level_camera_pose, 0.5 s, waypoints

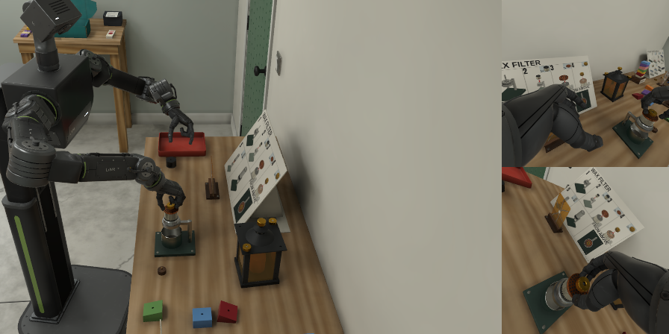R -188 928 1139, -3 100 -2, 85 4 53, 29, tips 13 18 104, 20 60 105, 5 61 106, -8 34 52, -18 33 48. L -183 844 1391, -6 71 -70, -100 0 8, 37, tips 12 -5 105, 13 -73 106, 6 -37 62, -8 -33 55, -18 -32 50. Base. Camera 1096, 4 56 83, 100 -7 0
R453732535497600498585504553029t500500500i500500500m500500500r500500500l500500500 L454711598494571430400500508037t500500500i500500500m500500500r500500500l500500500 B500500500

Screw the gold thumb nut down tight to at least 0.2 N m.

R454732535499600499488501599029r500500502l501500501
